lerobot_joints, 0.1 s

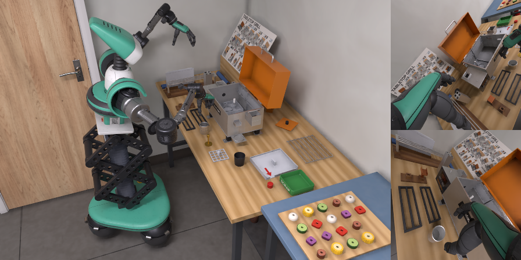R joints 77 68 -64 125 77 -63 15, 468 -152 154, 0 0 -100, 75 66 0, 68, tips 15 5 124, 23 88 125, 6 88 125, -10 40 66, -22 39 59. L joints 101 55 -43 109 88 -102 26, 462 203 403, -1 0 -100, -91 42 1, 96, tips 15 12 123, 21 -106 124, 4 -106 125, -13 -107 122, -28 -104 102. Torso joints 206. Base. Camera -51 -1817 1265, 22 78 -58, 96 -29 -4
{"right_j1.pos": 77.2, "right_j2.pos": 67.8, "right_j3.pos": -63.9, "right_j4.pos": 124.9, "right_j5.pos": 76.8, "right_j6.pos": -62.6, "right_j7.pos": 14.8, "right_grip.pos": 71, "right_thumb_x.pos": 14.9, "right_thumb_y.pos": 5.0, "right_thumb_z.pos": 124.4, "right_index_x.pos": 23.5, "right_index_y.pos": 87.9, "right_index_z.pos": 125.4, "right_middle_x.pos": 6.4, "right_middle_y.pos": 88.4, "right_middle_z.pos": 125.2, "right_ring_x.pos": -9.9, "right_ring_y.pos": 40.0, "right_ring_z.pos": 65.7, "right_little_x.pos": -21.5, "right_little_y.pos": 39.3, "right_little_z.pos": 59.1, "left_j1.pos": 100.7, "left_j2.pos": 55.2, "left_j3.pos": -43.4, "left_j4.pos": 108.7, "left_j5.pos": 88.3, "left_j6.pos": -102.2, "left_j7.pos": 26.2, "left_grip.pos": 100, "left_thumb_x.pos": 15.1, "left_thumb_y.pos": 12.0, "left_thumb_z.pos": 123.1, "left_index_x.pos": 21.1, "left_index_y.pos": -105.7, "left_index_z.pos": 124.2, "left_middle_x.pos": 4.0, "left_middle_y.pos": -106.2, "left_middle_z.pos": 125.3, "left_ring_x.pos": -12.5, "left_ring_y.pos": -106.9, "left_ring_z.pos": 121.5, "left_little_x.pos": -28.1, "left_little_y.pos": -104.4, "left_little_z.pos": 102.2, "t1.pos": 205.9, "forward.pos": 0.0, "left.pos": 0.0, "turn_left.pos": 0.0}

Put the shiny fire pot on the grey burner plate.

{"right_j1.pos": 75.0, "right_j2.pos": 68.0, "right_j3.pos": -67.8, "right_j4.pos": 122.7, "right_j5.pos": 77.9, "right_j6.pos": -57.2, "right_j7.pos": 6.3, "right_grip.pos": 71, "right_thumb_x.pos": 14.9, "right_thumb_y.pos": 4.9, "right_thumb_z.pos": 124.4, "right_index_x.pos": 23.4, "right_index_y.pos": 88.0, "right_index_z.pos": 125.4, "right_middle_x.pos": 6.3, "right_middle_y.pos": 88.6, "right_middle_z.pos": 125.2, "right_ring_x.pos": -9.9, "right_ring_y.pos": 40.4, "right_ring_z.pos": 65.9, "right_little_x.pos": -21.1, "right_little_y.pos": 39.4, "right_little_z.pos": 58.6, "left_j1.pos": 100.7, "left_j2.pos": 55.1, "left_j3.pos": -43.4, "left_j4.pos": 108.7, "left_j5.pos": 88.4, "left_j6.pos": -102.3, "left_j7.pos": 26.2, "left_grip.pos": 100, "left_thumb_x.pos": 15.1, "left_thumb_y.pos": 12.0, "left_thumb_z.pos": 123.1, "left_index_x.pos": 21.1, "left_index_y.pos": -105.7, "left_index_z.pos": 124.2, "left_middle_x.pos": 4.0, "left_middle_y.pos": -106.2, "left_middle_z.pos": 125.3, "left_ring_x.pos": -12.5, "left_ring_y.pos": -106.9, "left_ring_z.pos": 121.5, "left_little_x.pos": -28.1, "left_little_y.pos": -104.4, "left_little_z.pos": 102.2, "t1.pos": 205.7, "forward.pos": 0.0, "left.pos": 0.0, "turn_left.pos": 0.0}
